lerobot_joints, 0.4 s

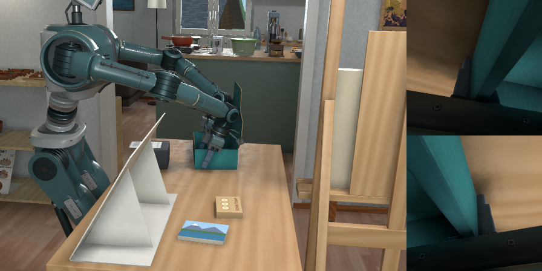R joints 78 11 -109 53 -72 83 -142, 480 -97 22, -38 -1 -93, 3 -100 0, 9. L joints 81 17 -114 59 111 -79 39, 477 133 21, -37 0 -93, 2 -100 0, 9. Torso joints 409. Base. Camera 414 -1687 590, 4 96 -28, 100 -3 2
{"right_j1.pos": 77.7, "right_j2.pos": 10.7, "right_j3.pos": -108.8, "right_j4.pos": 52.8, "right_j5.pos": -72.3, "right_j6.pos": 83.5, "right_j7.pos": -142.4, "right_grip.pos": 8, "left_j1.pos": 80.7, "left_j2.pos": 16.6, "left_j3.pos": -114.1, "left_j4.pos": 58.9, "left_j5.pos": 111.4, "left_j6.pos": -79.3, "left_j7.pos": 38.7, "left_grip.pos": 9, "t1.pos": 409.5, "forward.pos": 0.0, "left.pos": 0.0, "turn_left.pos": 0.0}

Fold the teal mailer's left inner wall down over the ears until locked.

{"right_j1.pos": 77.1, "right_j2.pos": 9.9, "right_j3.pos": -108.7, "right_j4.pos": 53.3, "right_j5.pos": -70.9, "right_j6.pos": 85.1, "right_j7.pos": -141.3, "right_grip.pos": 7, "left_j1.pos": 81.3, "left_j2.pos": 18.1, "left_j3.pos": -115.5, "left_j4.pos": 60.9, "left_j5.pos": 114.0, "left_j6.pos": -80.2, "left_j7.pos": 38.0, "left_grip.pos": 6, "t1.pos": 408.0, "forward.pos": 0.2, "left.pos": -0.2, "turn_left.pos": -0.1}
